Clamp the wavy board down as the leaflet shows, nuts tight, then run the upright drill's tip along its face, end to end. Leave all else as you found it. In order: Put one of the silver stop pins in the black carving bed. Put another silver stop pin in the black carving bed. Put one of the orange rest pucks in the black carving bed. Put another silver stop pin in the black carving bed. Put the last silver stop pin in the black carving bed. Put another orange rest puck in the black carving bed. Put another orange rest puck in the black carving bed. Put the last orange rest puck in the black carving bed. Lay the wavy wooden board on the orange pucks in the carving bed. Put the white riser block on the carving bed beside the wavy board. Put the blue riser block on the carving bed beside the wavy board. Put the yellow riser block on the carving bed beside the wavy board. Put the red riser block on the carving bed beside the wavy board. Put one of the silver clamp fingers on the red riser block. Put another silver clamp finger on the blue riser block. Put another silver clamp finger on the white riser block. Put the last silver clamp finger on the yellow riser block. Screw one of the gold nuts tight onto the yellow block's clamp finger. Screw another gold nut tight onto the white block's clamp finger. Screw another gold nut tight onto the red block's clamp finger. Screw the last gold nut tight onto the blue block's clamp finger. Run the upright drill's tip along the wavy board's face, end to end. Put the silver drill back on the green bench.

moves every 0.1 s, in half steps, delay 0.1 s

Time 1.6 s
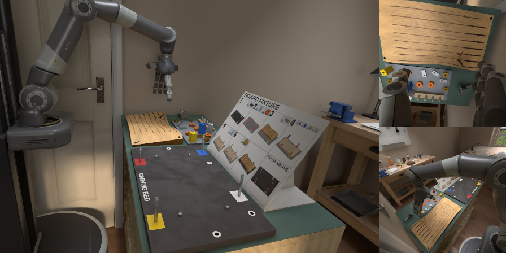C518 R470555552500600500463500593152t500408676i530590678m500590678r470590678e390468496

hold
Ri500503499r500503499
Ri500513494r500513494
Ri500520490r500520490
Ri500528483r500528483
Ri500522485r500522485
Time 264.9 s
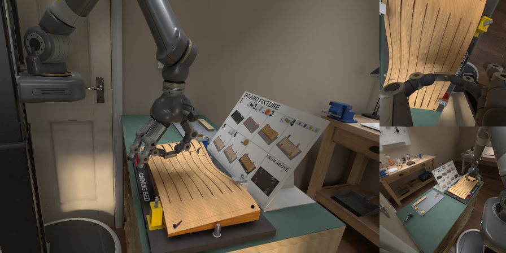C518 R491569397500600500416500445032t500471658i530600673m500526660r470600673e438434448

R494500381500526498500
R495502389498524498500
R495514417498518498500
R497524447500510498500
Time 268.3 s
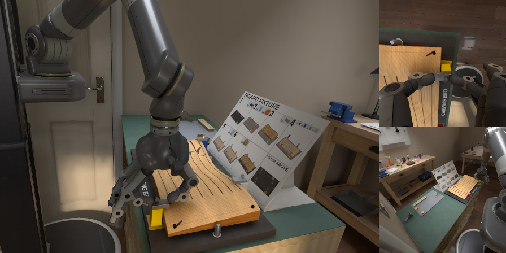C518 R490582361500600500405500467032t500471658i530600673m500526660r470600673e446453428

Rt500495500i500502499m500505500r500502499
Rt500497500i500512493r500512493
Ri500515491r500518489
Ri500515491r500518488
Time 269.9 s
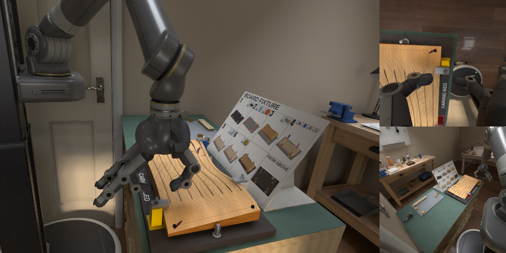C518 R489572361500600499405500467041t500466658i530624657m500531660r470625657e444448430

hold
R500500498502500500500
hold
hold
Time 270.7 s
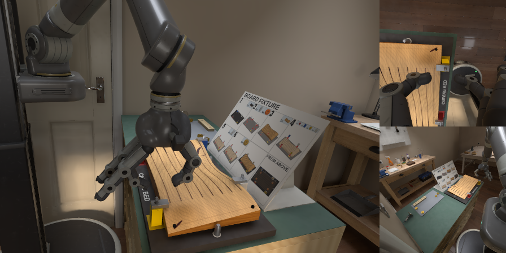C518 R490570362500600500405500467057t500460665i530620661m500540668r470620661e443447430

Rt500455508i500475514m500538507r500475514
Rt500474501
Rt500486497m500513498
Rt500495498
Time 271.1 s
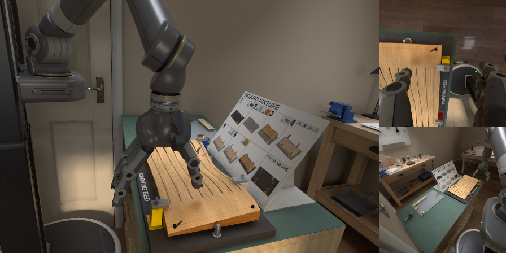C518 R490570362500600500405500467148t500412678i530593677m500584680r470594677e443447430

hold
R500494510500492500500t500506499i500491500m500492499r500491500
R502482530500482500500t500511499i500487500m500489499r500487500
R506480556500466500500t500511500i500488500m500489500
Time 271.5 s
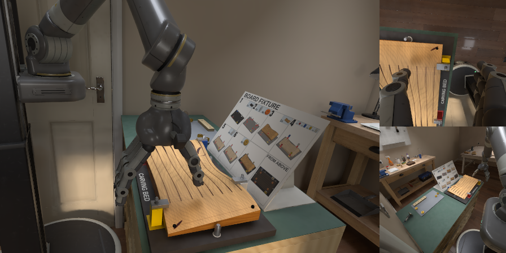C518 R490569362500600500406500465152t500410676i530589678m500588679r470589679e443446431

R507490580500450500500t500509500i500489500m500489500r500490500
R507498594500440500500t500507500i500488500m500488500r500489500e476462534
R508500598500438502500t500507500i500488500m500489500r500489500e476464534
R508500598500438502500t500506500i500489500m500489500r500489500e480468533
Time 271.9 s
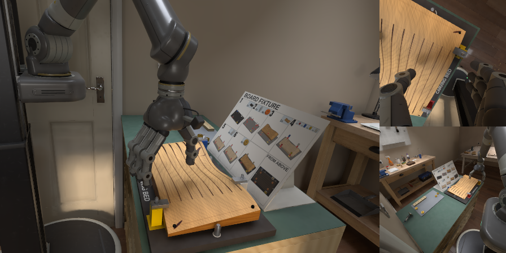C518 R491567381500600500428500430123t500423677i530570678m500570678r470571678e438438438

R511500600500438500500t500507499i500488500m500488500r500489500
R511500600500438500500t500507499i500488500m500488500r500489500
R508500598500438502500t500508499i500488500m500488500r500489500
R508500598500438502500t500509500i500488500m500488500r500489500
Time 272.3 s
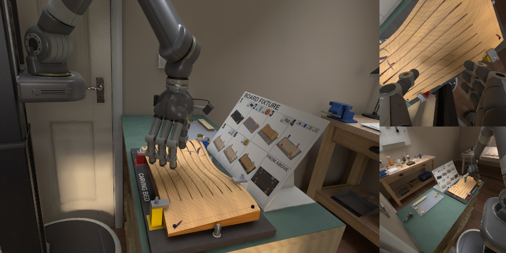C518 R493567403500600500469500405102t500431676i530556678m500556678r470558678e434431445

R508500598502438500500t500510500i500488500m500488500r500488500
R508500598502438500500t500511500i500488500m500488500r500488500
R508500598500438502500t500511500i500488500m500488500r500488500
R511500600500438502500t500511500i500488500m500488500r500488500
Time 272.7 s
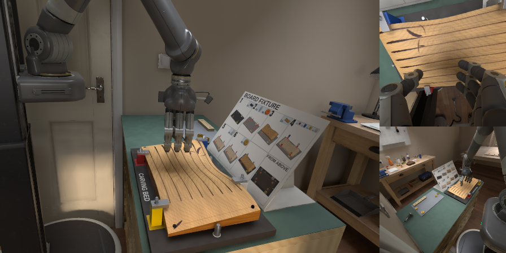C518 R495567425500600500517500401077t500442676i530542678m500542678r470544678e431428452

R509500600502440500500t500511500i500488500m500488500r500488500
R508498598502440500500t500512500i500495500m500495500r500489500
R508498596500438500500t500512500i500495500m500495500r500494500
R510502598500438500500t500512500m500497500r500496500e501500516
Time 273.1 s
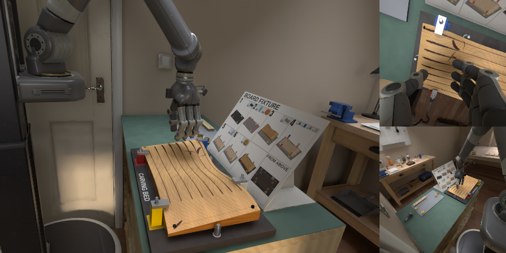C518 R497566447500600500560500420053t500454676i530531678m500531678r470531678e430426458

R511502600500438502500t500512500
R510500596500438502500t500501500r500498500
R508500598502438500500t500503499i500497499m500497499r500497499
R506500599502438500500t500502500i500499500m500499500r500499500
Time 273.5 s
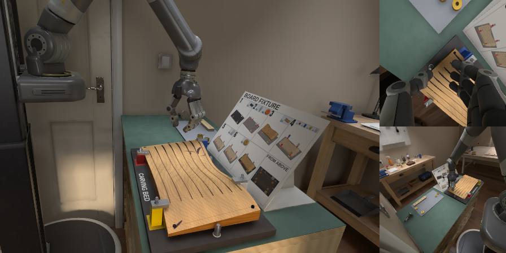C518 R499567469500600499591500458041t500464676i530528678m500528678r470528678e431426462

R508498598500438500500t500505499i500498499m500498499r500498499
R511500600500438500500t500506499i500498500m500498500
R511502600502438500500t500501500i500501500m500501500r500501500
R508500598502438500500t500502500i500499500m500499500r500499500
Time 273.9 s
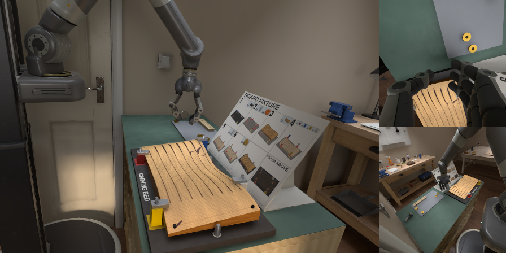C518 R501567491500600499600500505035t500468675i530526678m500526678r470526677e433428468

R508498596500438500500t500502501i500502501m500502501r500502501
R508500598500438500500t500502500i500500501m500500501r500499500
R511502600500438500500t500504499i500499500m500499500
R510500598502440500500t500501500i500501500m500501500r500501500
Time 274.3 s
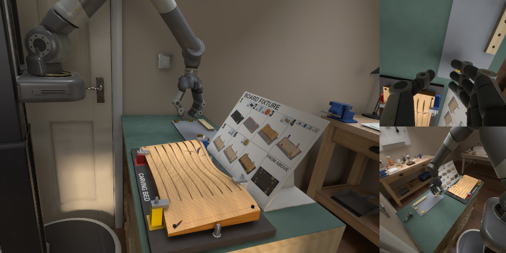C518 R502567510500600499589500545035t500469676i530527678m500527678r470527678e438432474

R508500598502438500500e528532525
R508500598500438500500i500501500m500501500e528534529
R510500598500438500500
R511500600502438500500
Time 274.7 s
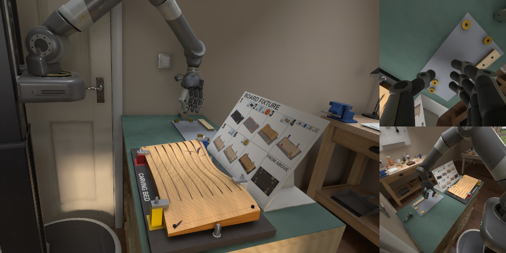C518 R505567534500600499553501585034t500470676i530528678m500528678r470528678e444439481

R508500598502438500500
R508500598502438500500
R510500598500438498500
R509506590500438498500
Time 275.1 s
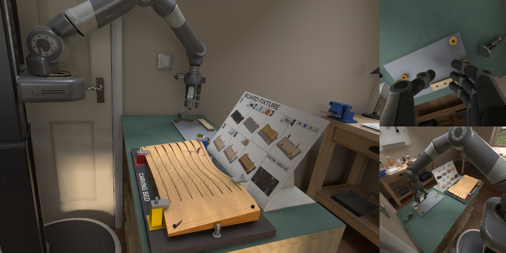C518 R506567554499600500514500599034t500470676i530528678m500528678r470528678e449448490

R506516576502438500500
R504534560502452500500
R505556546502476498500
R505570532
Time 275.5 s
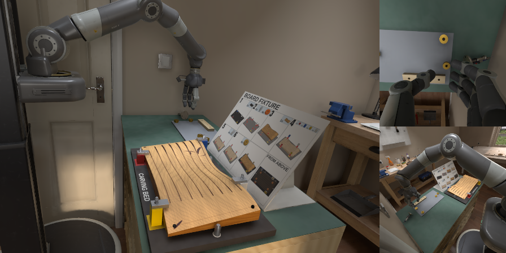C518 R508572572499600500469500595034t500470676i530528678m500528678r470528678e453460501

R503570514
R500550500
R500522498
R500504500500500500500
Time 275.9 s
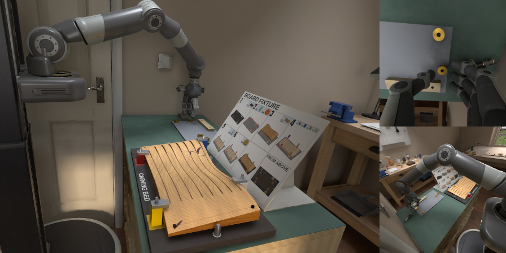C518 R508585575500600500468500595034t500470676i530528678m500528678r470528678e455469506

hold
hold
hold
hold
hold
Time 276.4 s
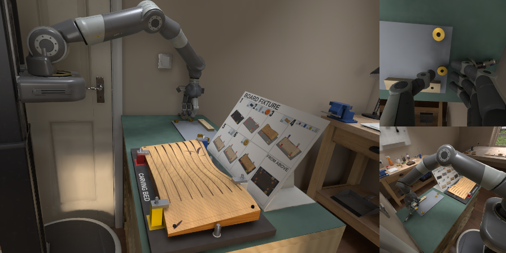C518 R508585575500600500468500595034t500470676i530528678m500528678r470528678e456470506

R502516500
R504530499
R504534499
R504524499t500504500i500495500m500495500r500496500
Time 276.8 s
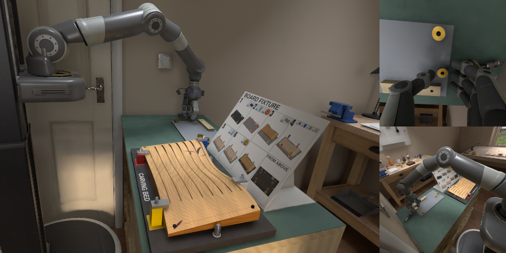C518 R509589575500600499468500595034t500470676i530528678m500528678r470528678e456472506

R500514498502502500500r500495500
Rt500505500i500495500m500495500
Rt500504500i500496500m500496500r500495500
Rt500501500i500499500m500499500r500501500
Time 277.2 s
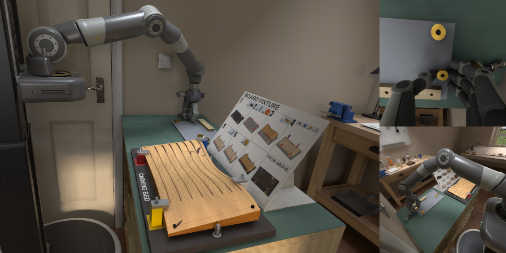C518 R509592575500600500468500595026t500474676i530523678m500523678r470523678e457474507

Rt500503499i500499499m500498499r500499500
R500498500
R500484500t500504499i500498500m500496499r500498500e501494494
R500464500i500498500e498482490
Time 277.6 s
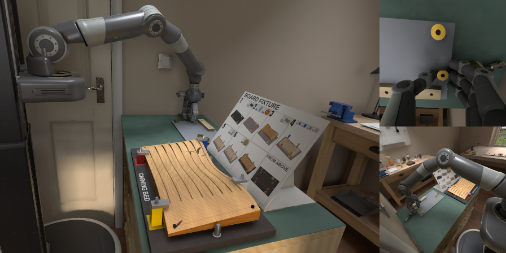C518 R509592575500600500468500595025t500475676i530521677m500523678r470522678e457474507

R500436500e492466489
R499414496
R499402474m500495499r500499500
R495408446
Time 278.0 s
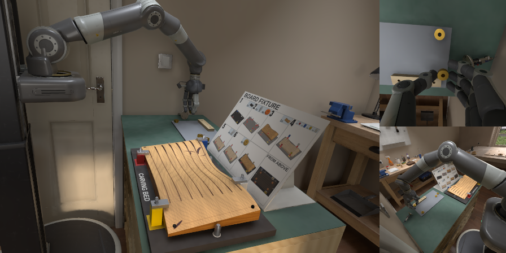C518 R509576574500600501468499595024t500476675i530520678m500523679r470521678e455466504

R492440414498502500500
R491476389498506500500
R489496380500506502500
R488498376500504502500
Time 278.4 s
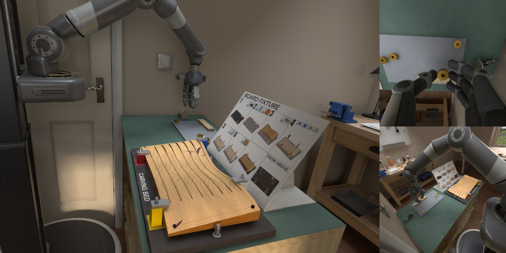C518 R507566554501600500471500596024t500476676i530520678m500523679r470520678e451450490

R488498376498504502500e484460422
R489500378498504502500
R489502380498504502500
R489500380498504500500
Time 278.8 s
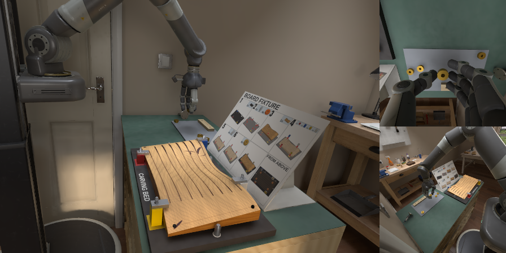C518 R505566527500600500473500596024t500476676i530520678m500523679r470520678e447441473

R489498378500504500500
R489498378500504502500
R491500377498506502500
R491502379498506500500
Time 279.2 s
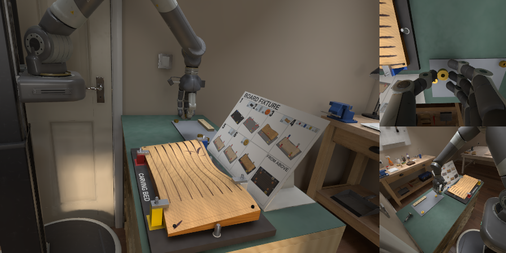C518 R503566500500600501476499597024t500476676i530520678m500523679r470520678e440434459

R489500380
R487498378500504500500
R489498378e470494443
R489500380498504502500e472498445
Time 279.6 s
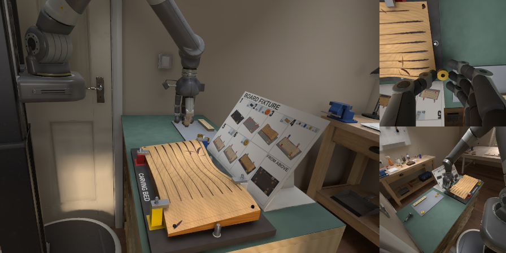C518 R500566473501600501480499598024t500476676i530520678m500523679r470520678e433430447

R489500380498506502500
R489500380498506500500
R489500380500504500500
R489500378500504500500
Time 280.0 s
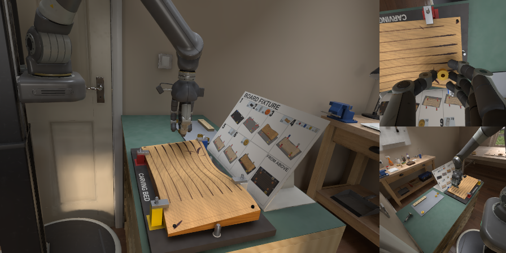C518 R498566450500600500483500599024t500476676i530520678m500523679r470520678e427430435

R489500378498504500500
R489500378498504500500
R489500380500506500500
R491500377
